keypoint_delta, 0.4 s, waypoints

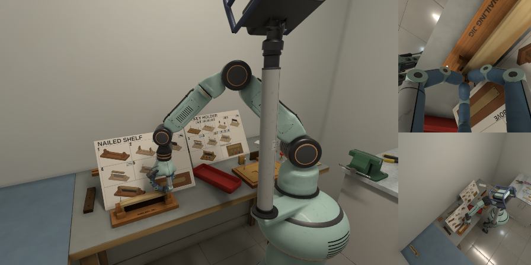R -143 553 772, -2 100 -3, -52 1 85, 10, tips 0 -12 130, 14 6 132, -10 6 130. Base. Camera 634, 0 35 94, 100 0 0

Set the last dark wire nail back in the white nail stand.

R502499497501500496496500504t500497502i500500500m498502502 B500500500
